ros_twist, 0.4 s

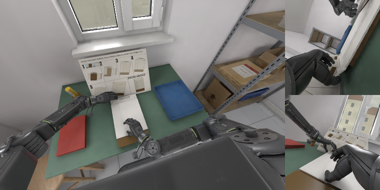R 346 8 41, 49 51 -71, 82 2 58, 38, tips 13 15 101, 18 65 105, 3 66 105, -10 66 102, -23 68 92. L 567 57 35, 35 -57 -74, 17 82 -55, 40, tips 13 -13 104, 18 -65 105, 3 -66 105, -11 -66 102, -23 -68 92. Base. Camera 124 -21 632, 57 -17 -80, -28 -96 0

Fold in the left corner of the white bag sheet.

right_twist: {linear: {x: 0.000, y: 0.000, z: 0.000}, angular: {x: 0.00, y: 0.00, z: 0.00}}
right_gripper: {position: 0.049}
right_thumb: {thumb_x: 0.000, thumb_y: 0.000, thumb_z: 0.000}
right_index: {index_x: 0.000, index_y: 0.000, index_z: 0.000}
right_middle: {middle_x: 0.000, middle_y: 0.000, middle_z: 0.000}
right_ring: {ring_x: 0.000, ring_y: 0.000, ring_z: 0.000}
right_little: {little_x: 0.000, little_y: 0.000, little_z: 0.000}
left_twist: {linear: {x: -0.029, y: -0.030, z: 0.016}, angular: {x: 0.00, y: 0.00, z: 0.00}}
left_gripper: {position: 0.040}
left_thumb: {thumb_x: 0.001, thumb_y: 0.002, thumb_z: 0.003}
left_index: {index_x: 0.000, index_y: 0.000, index_z: 0.000}
left_middle: {middle_x: 0.000, middle_y: 0.000, middle_z: 0.000}
left_ring: {ring_x: 0.000, ring_y: 0.000, ring_z: 0.000}
left_little: {little_x: 0.000, little_y: 0.000, little_z: 0.000}
cmd_vel: {linear: {x: 0.000, y: 0.000}, angular: {z: 0.000}}
